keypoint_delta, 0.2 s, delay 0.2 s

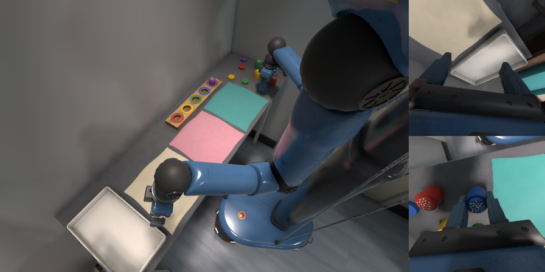R 308 705 796, 0 100 0, -58 0 -82, 37. L -140 590 155, -33 95 0, -2 0 -100, 94. Base. Camera 748, -1 83 56, 100 1 0

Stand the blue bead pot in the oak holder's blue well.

R479461499497501495504501504 L500500500 B500500500
